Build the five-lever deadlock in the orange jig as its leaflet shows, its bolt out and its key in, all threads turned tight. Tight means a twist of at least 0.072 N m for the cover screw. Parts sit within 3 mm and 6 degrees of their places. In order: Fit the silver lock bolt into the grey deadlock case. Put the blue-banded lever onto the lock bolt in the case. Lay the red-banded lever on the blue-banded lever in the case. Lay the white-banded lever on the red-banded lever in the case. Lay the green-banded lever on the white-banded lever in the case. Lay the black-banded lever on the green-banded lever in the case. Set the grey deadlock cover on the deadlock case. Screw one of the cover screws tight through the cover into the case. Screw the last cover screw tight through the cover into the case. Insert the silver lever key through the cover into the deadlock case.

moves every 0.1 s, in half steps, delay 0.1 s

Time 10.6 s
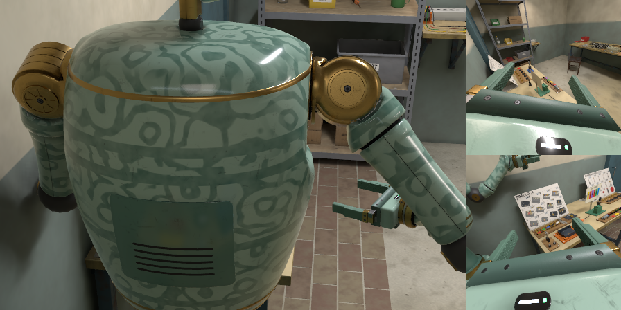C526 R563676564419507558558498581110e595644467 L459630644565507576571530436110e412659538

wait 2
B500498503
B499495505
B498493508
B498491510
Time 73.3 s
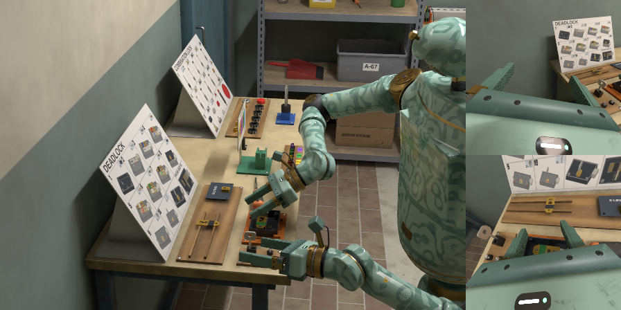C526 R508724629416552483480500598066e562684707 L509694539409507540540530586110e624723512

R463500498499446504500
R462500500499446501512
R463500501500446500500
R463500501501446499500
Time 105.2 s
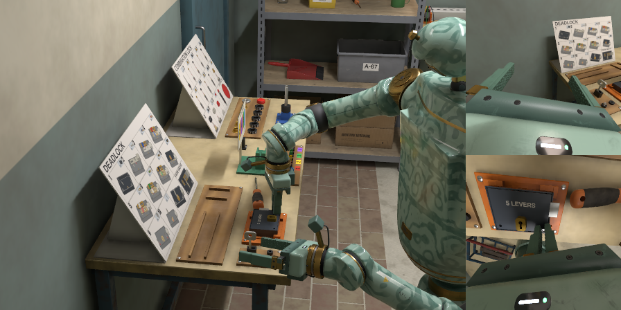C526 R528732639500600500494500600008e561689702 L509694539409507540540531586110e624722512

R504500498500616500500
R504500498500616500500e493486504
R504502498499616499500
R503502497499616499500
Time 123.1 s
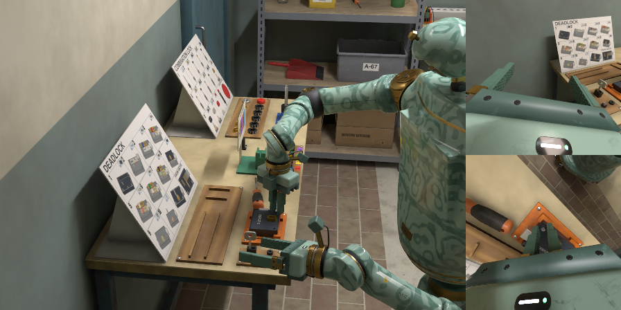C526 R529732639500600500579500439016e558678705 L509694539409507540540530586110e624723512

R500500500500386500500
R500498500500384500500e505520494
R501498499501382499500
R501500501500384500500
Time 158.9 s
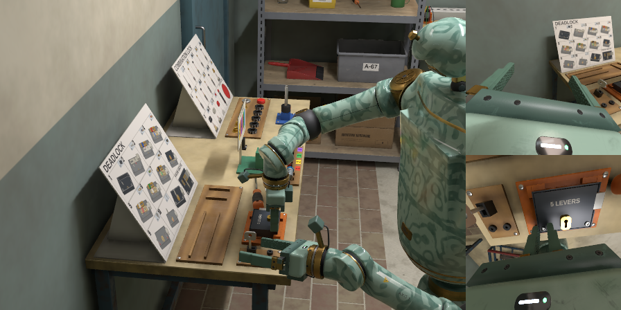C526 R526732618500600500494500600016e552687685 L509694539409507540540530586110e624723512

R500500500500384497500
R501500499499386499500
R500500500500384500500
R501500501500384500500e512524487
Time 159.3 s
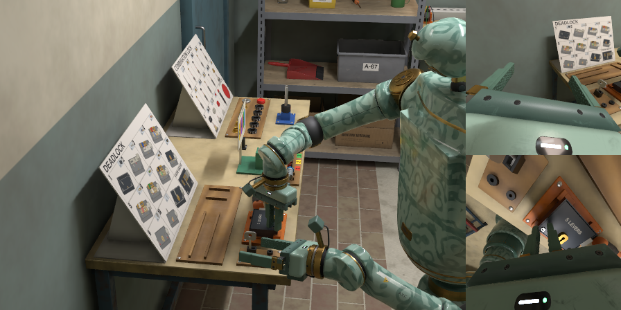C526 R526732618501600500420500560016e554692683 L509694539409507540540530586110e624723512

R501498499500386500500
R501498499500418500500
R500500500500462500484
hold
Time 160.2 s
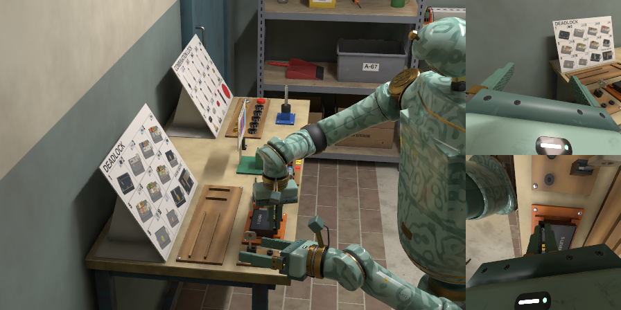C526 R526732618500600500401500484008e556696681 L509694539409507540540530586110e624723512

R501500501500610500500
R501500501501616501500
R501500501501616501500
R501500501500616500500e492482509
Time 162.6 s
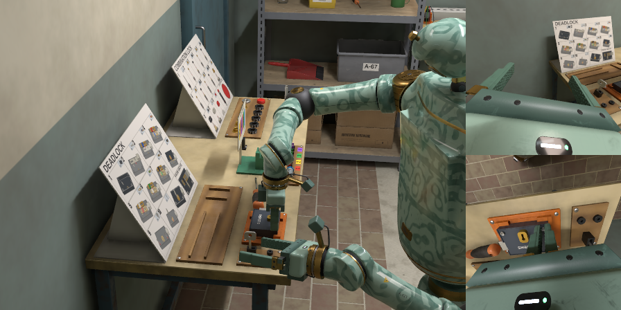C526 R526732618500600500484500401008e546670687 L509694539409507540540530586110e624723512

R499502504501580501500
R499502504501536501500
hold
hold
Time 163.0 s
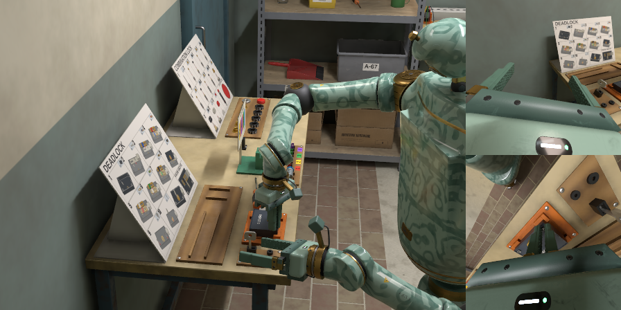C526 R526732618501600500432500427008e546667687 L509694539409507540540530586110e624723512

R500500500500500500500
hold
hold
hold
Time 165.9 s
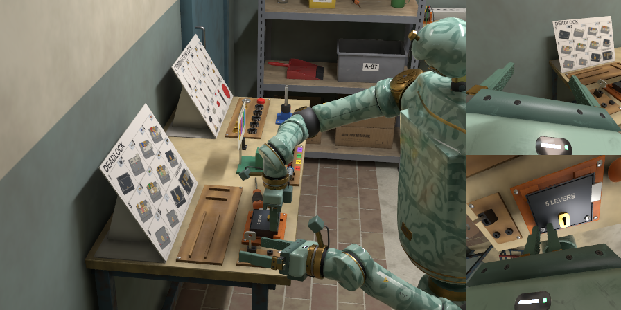C526 R526732618500600500510500599016e551685685 L509694539409507540540530586110e624723512

R500498500500382500500
R501498501500382500500e510524493
R500500500500386500500
R501500499501386499500
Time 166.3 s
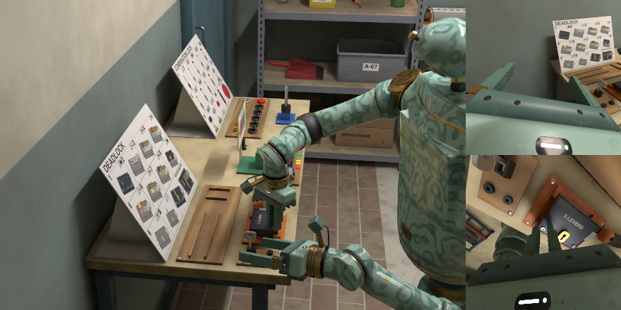C526 R526732619500600500430500571016e553690684 L509694539409507540540530586110e624723512

R500500500501384499500
R500500500500384500500e514528488
R503500500500408500500
R503500500500454500500
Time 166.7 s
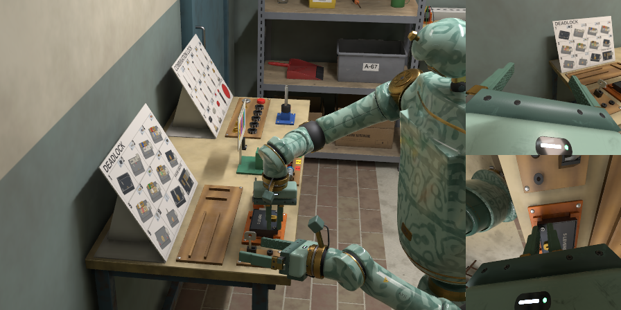C526 R526733618500600500400500495016e555695682 L509694539409507540540530586110e624723512

hold
hold
R500498500
hold
R500498500500500500494
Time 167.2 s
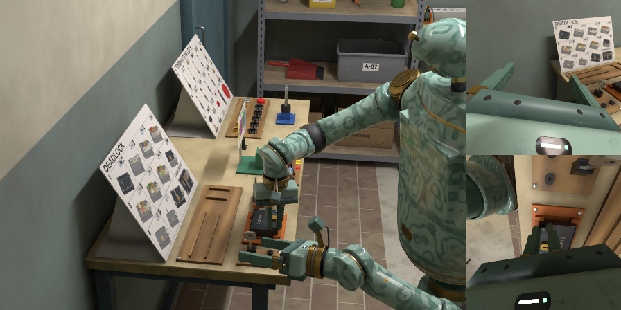C526 R526733618500600500401500484016e556696681 L509694539409507540540530586110e624723512

hold
R501500501500500500497
hold
R501500501500508500500
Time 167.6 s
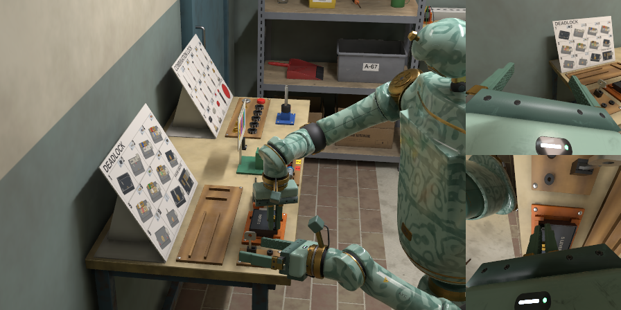C526 R526733618500600500401500484008e556696681 L509694539409507540540530586110e624723512

R501500501500548500500
R501500501500592500497
R501500501500612500500e492480509
R501500501501618501500
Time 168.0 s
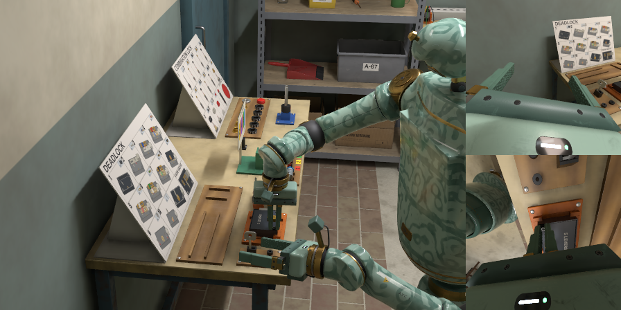C526 R526732618500600500402500518007e555693682 L509694539409507540540530586110e624723512

R501500501501616501500
R501500501500616503500
R501500501500616503500e493484507
R501500501500616500500
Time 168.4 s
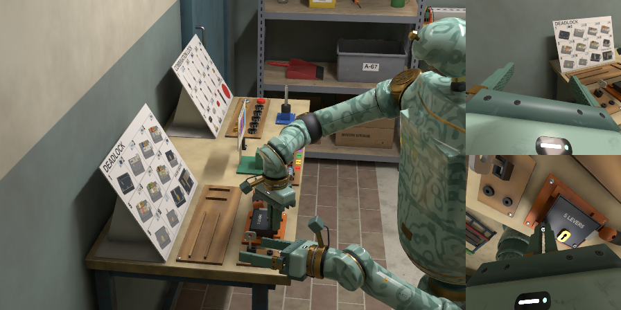C526 R526732618500600500450500587007e552689684 L509694539409507540540530586110e624723512

R501500501500614500500
R500500503501616501500
R500502503501616501500
R500502503500614500500e494484503
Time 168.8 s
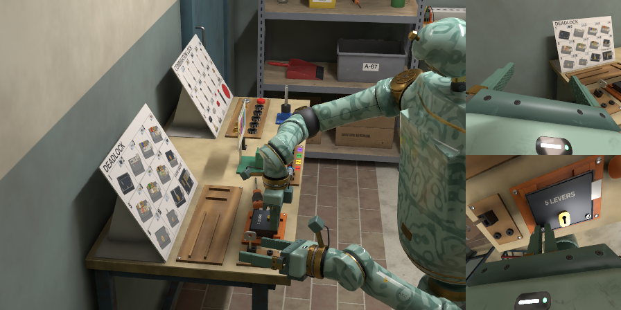C526 R526732618500600500534500594007e551684685 L509694539409507540540530586110e624723512

R500502503500616500500
R500502503501616501500
R500502503501616501500
R500502503501612501500
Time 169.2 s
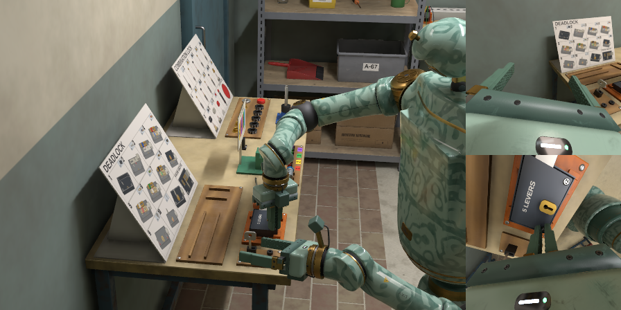C526 R526732618500600500593500537008e549680686 L509694539409507540540530586110e624723512

R501502501500584500500
R501500501500556500500
R500500500500482500500
hold
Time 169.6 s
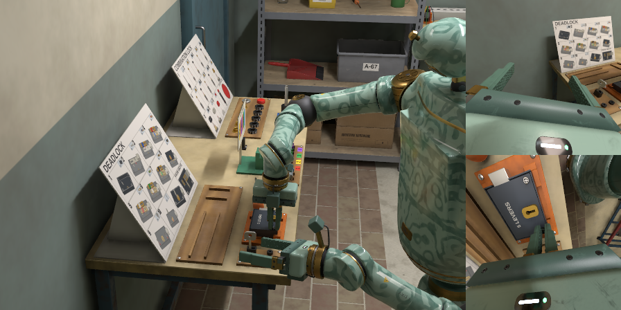C526 R526733618500600500597500474008e548676687 L509694539409507540540530586110e624723512

hold
hold
hold
R500500500500548500500
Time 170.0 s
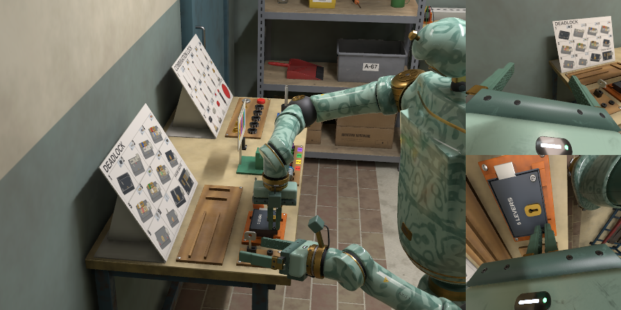C526 R526733618500600500600500490008e548677687 L509694539409507540540530586110e624723512

R500500500500598503500
R500500500500618503500
R500500500499612501500
R500500503500572500500
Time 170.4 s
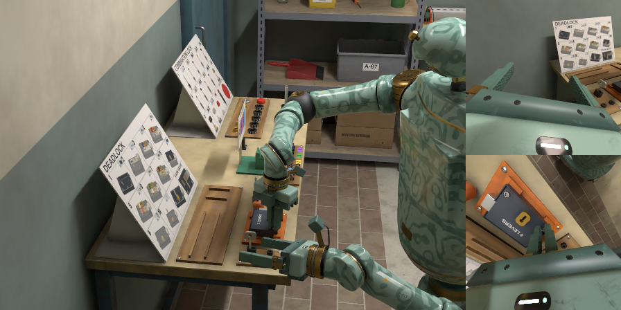C526 R526732618500600500572500430008e547674687 L509694539409507540540530586110e624723512

R500500503500528500500
hold
hold
R499500501500500500509
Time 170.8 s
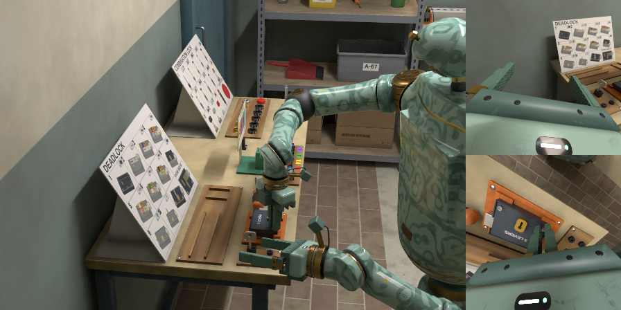C526 R526732618500600500555500416008e547672687 L509694539409507540540530586110e624723512

hold
hold
R501500501501498501500
R503492500
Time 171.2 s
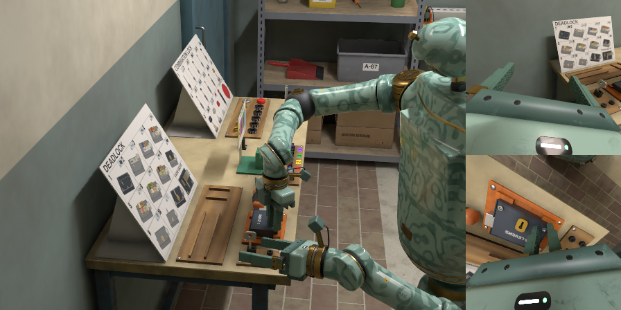C526 R526732618500600500555500416017e547672687 L509694539409507540540530586110e624723512

R501478499501496501500
R498462493502482504500
R495456485505460513500e494486489
R492462482508446518500
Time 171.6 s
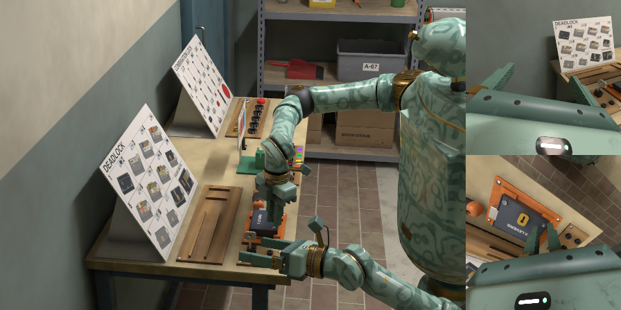C526 R525727617497600501563503422017e546670687 L509694539409507540540530586110e624723512

R491476480511440521500
R489488479512440522510
R491496480513440521500
R491498480518440519500
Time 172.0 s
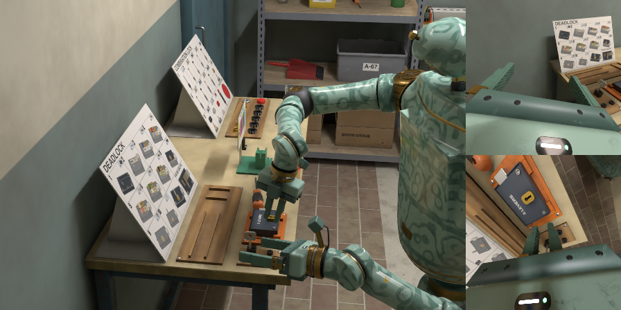C526 R523723613480598504588520457027e545669683 L509694539409507540540530586110e624723512

R489498479520442519500
R489498479523442519500
R491500480525444520500
R491498480526444519500e498514476
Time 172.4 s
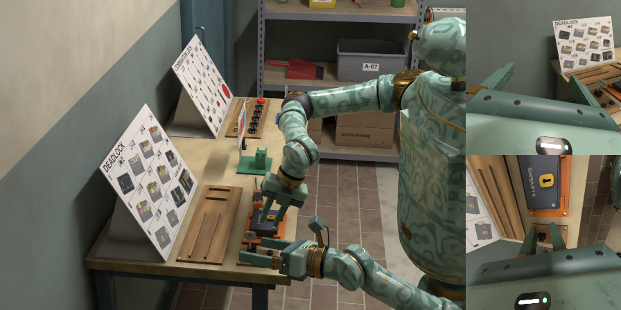C526 R521723609464593507593536503027e544670678 L509694539409507540540530586110e624723512

R491498480530446517500
R491496480533448517500
R489494479533448517500
R491492480536448517500
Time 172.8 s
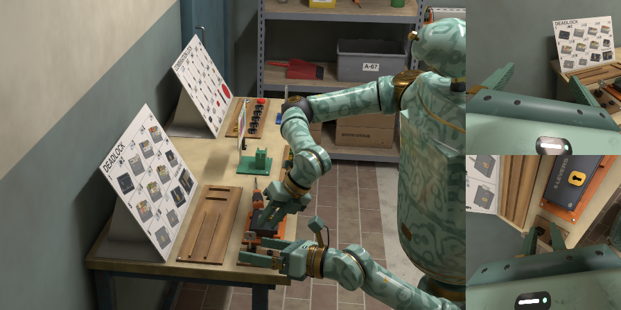C526 R519722604448585509577542547027e544672672 L509694539409507540540530586110e624723512

R490490482539452517500
R491490480539452517500
R489492479542454517500
R491492480543458516500
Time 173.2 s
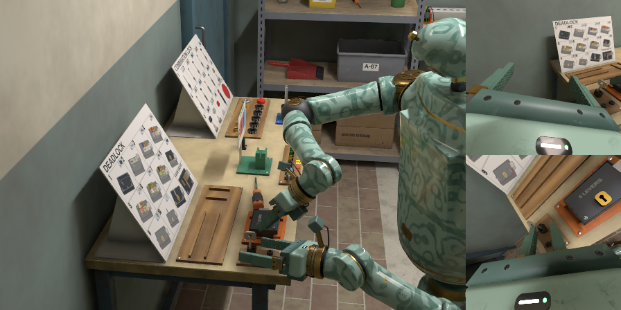C526 R517720600435575510548531582027e543671666 L509694539409507540540530586110e624723512

R491494480546458516500
R491496483540464513500
R493498487531472510500
R497498492520484508500
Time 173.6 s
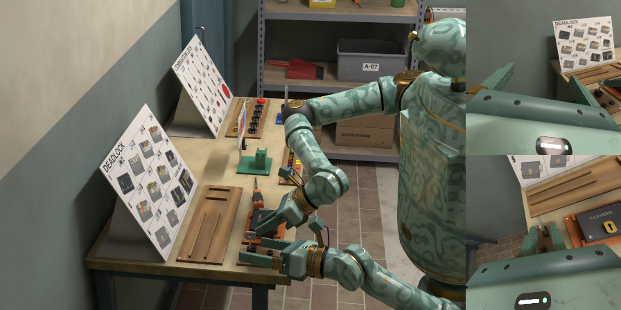C526 R514720596424564512520506598027e543670659 L509694539409507540540530586110e624723512

R500498497510494504500
hold
hold
hold
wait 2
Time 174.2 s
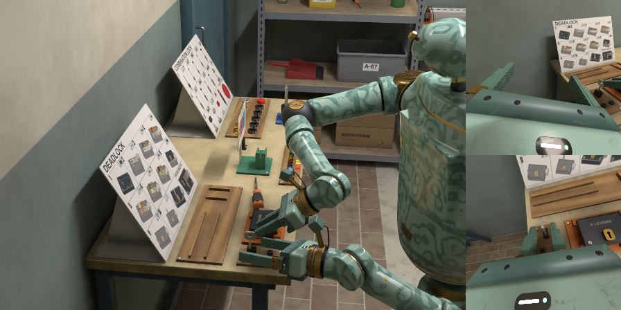C526 R514719595422561512515500599027e543669657 L509694539409507540540530586110e624723512

hold
hold
hold
R501500501
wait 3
R494506500499498499500
R487512502
R482518502496500499500
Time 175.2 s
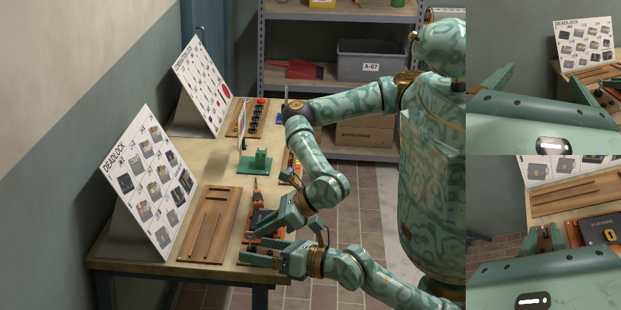C526 R513721595422562511515500599027e543669658 L509694539409507540540530586110e624723512

R480520501
R483516501
R487510502
R493506502
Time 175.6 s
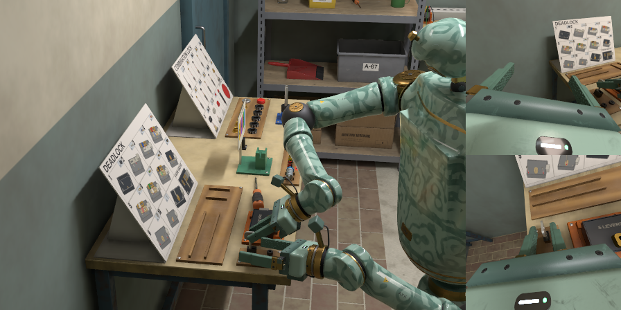C526 R509724596422562511515502599027e543671659 L509694539409507540540530586110e624723512

R497502500
R500500500
R500500500
R500500500499500499474
hold
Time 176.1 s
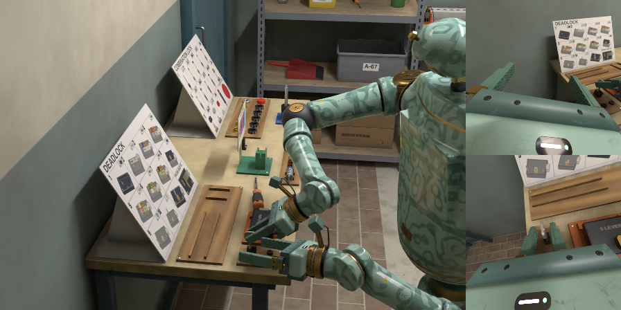C526 R508725596422562511515502599027e543672659 L509694539409507540540530586110e624723512

R501498501500500500500
hold
hold
R500486500
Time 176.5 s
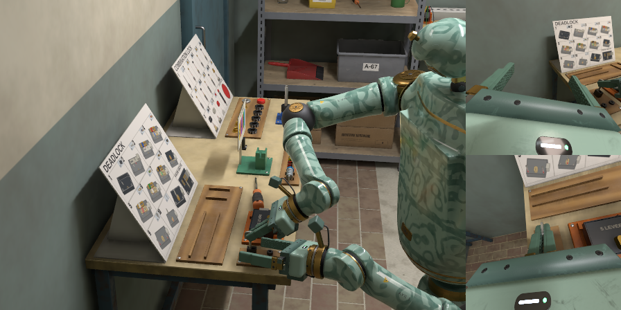C526 R508725596423563510515502599004e543672659 L509694539409507540540530586110e624723512

R500474500
R501462501
R503456506
R509456520
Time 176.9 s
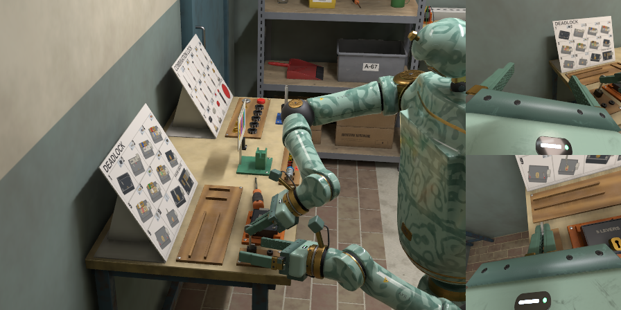C526 R508719596423563510515502599004e543669660 L509694539409507540540530586110e624723512

R517460541
R526476566501500501500
R534492581
R537500587503502500500
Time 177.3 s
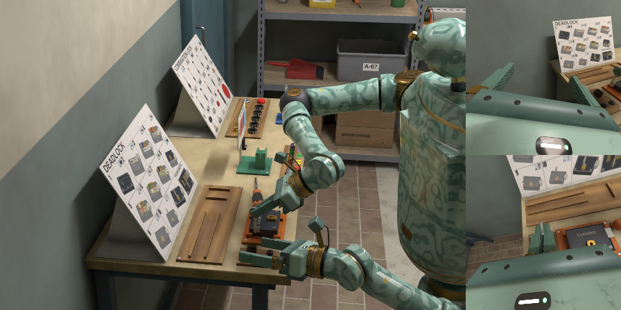C526 R513713606422562510514502599004e542664668 L509694539409507540540530586110e624723512

R535500588
R534500584
R532502577
R523510552
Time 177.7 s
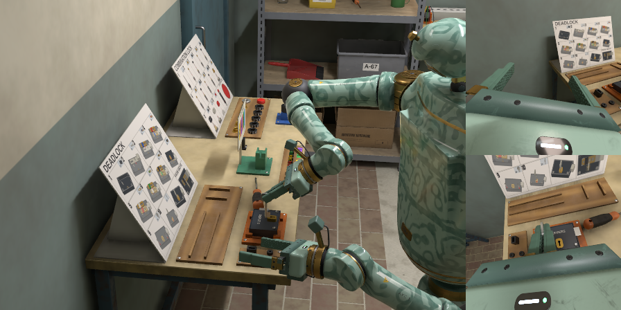C526 R520712624422562511515501599004e544663685 L509694539409507540540530586110e624723512

R512514525
R503510508
hold
hold
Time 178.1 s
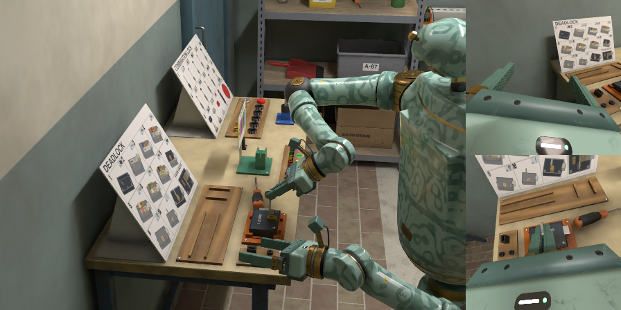C526 R522714629422562511515501599004e547664691 L509694539409507540540530586110e624723512

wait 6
R501500499
R504502496499500501500
R506504497
R503506500
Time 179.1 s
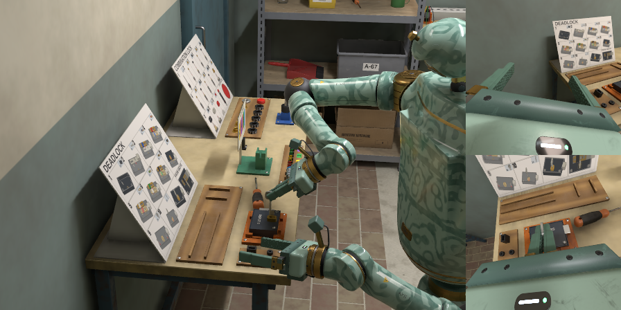C526 R522715629422562511515501599004e547665691 L509694539409507540540530586110e624723512

R501508501
R500508500
R500510500
R500510500
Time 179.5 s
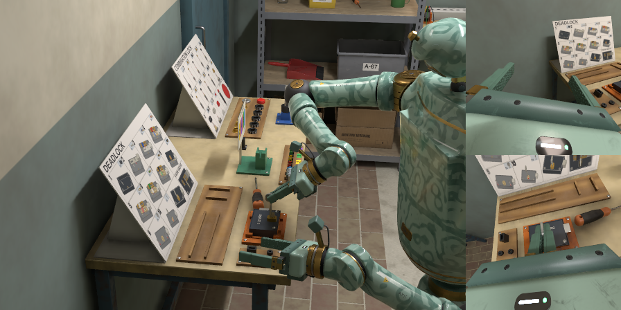C526 R523717629422561511515501599004e547666690 L509694539409507540540530586110e624723512

R501510501
R501510501
R500510500
R501510499
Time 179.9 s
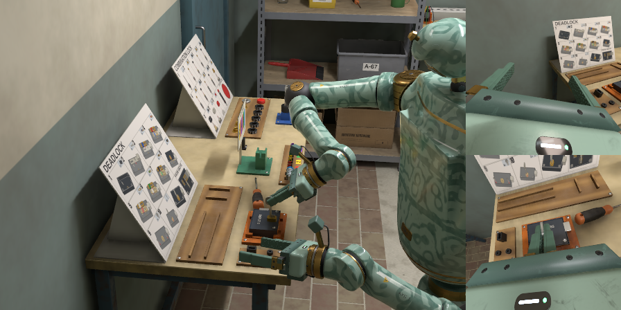C526 R523719629422561511515501599004e547667690 L509694539409507540540530586110e624723512

R501508499
R500510500
R501510501
R501510501
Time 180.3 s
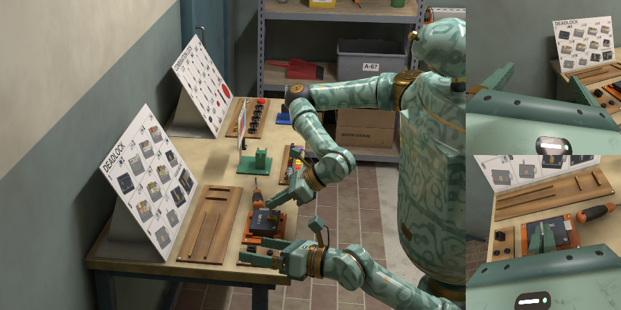C526 R522722629422561511515501599004e547669690 L509694539409507540540530586110e624723512

R501510501
R501510499
R501506499
R500502500
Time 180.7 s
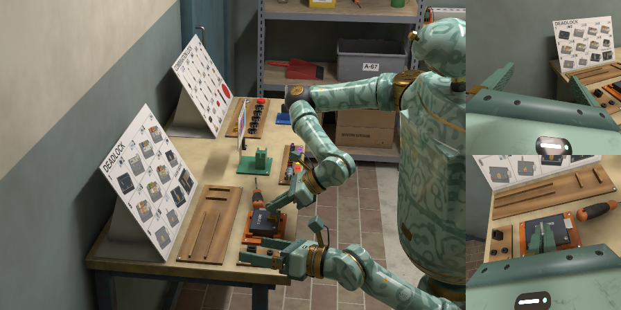C526 R523724629422561511515501599004e547670690 L509694539409507540540530586110e624723512

hold
hold
R500500500500500500526
hold
hold
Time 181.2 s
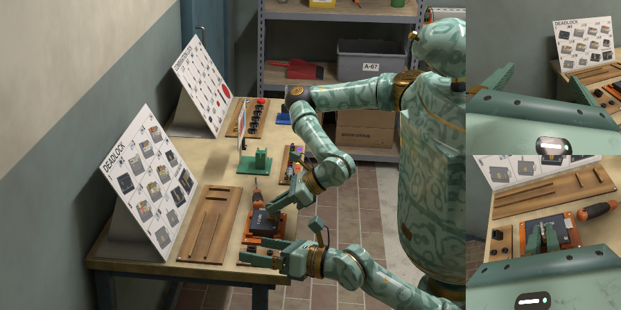C526 R523724629422561511515501599028e547670690 L509694539409507540540530586110e624723512

hold
R506492500
R508482500
R513468498
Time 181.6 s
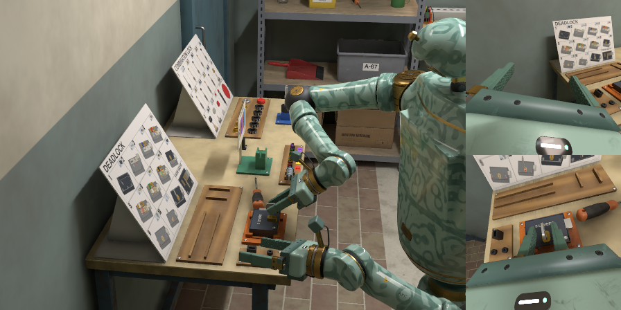C526 R523723629422561511515501599030e547670690 L509694539409507540540530586110e624723512

R517458497
R518446492501500501540
R512432487501500501540
R502424483500500500540
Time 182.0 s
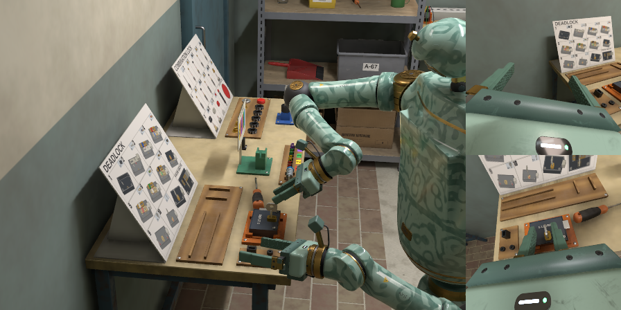C526 R526713628422561511515501599045e546666689 L509694539409507540540530586110e624723512

R498422482500502500540
R499434483500500500540e491430480
R498452487500500500500e497434480
R498472493e498452490
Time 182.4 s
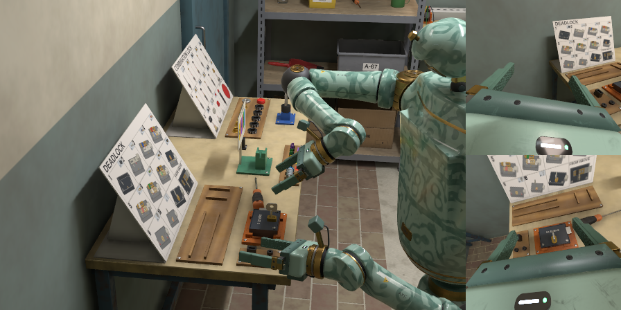C526 R526698624422561511515502599110e544653685 L509694539409507540540530586110e624723512

hold
R500498500
hold
R501498501
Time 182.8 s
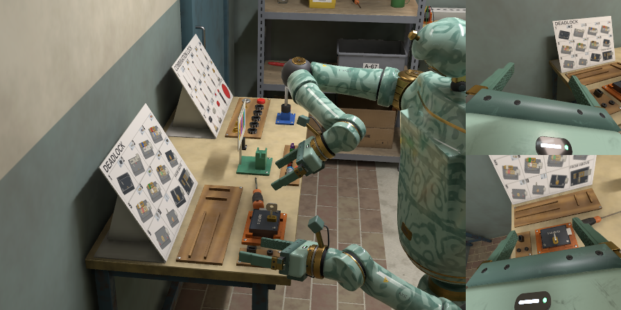C526 R526696623422561511515501599110e544647683 L509694539409507540540530586110e624723512

hold
hold
hold
hold
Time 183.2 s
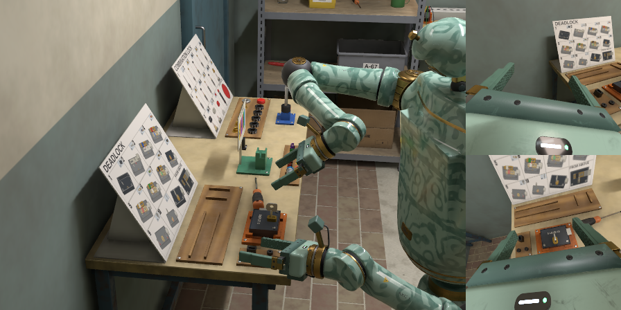C526 R526696623422561511515501599110e544647683 L509694539409507540540530586110e624723512

hold
hold
hold
hold
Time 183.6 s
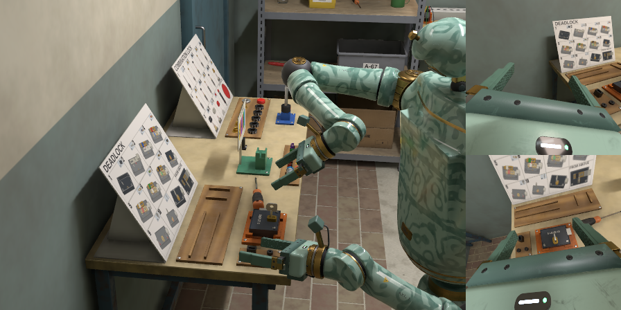C526 R526696623422561511515501599110e544647683 L509694539409507540540530586110e624723512

done
